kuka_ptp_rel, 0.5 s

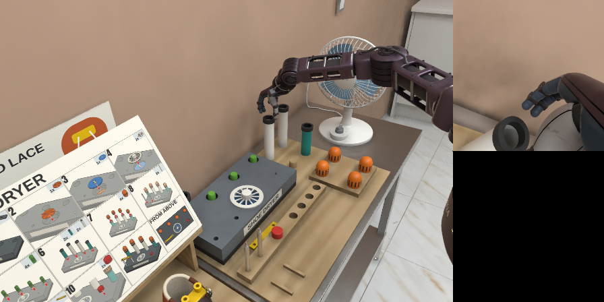R joints 93 66 -106 63 71 -50 45, 562 -529 201, 0 0 -100, 80 -60 0, 51, tips 13 7 105, 20 71 106, 5 71 106, -8 34 55, -18 33 50. Torso joints 714. Base. Camera 322 514 794, 30 -77 -57, -95 -31 -8

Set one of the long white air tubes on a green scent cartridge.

PTP_REL {A1 -2.81, A2 -0.52, A3 0.04, A4 -0.96, A5 -0.01, A6 2.70, A7 0.54}
GRIP(44.5)
SET_thumb({thumb_x 0.0, thumb_y 3.9, thumb_z 0.0})
SET_index({index_x 0.0, index_y -3.4, index_z 0.0})
SET_middle({middle_x 0.5, middle_y -3.6, middle_z 0.1})
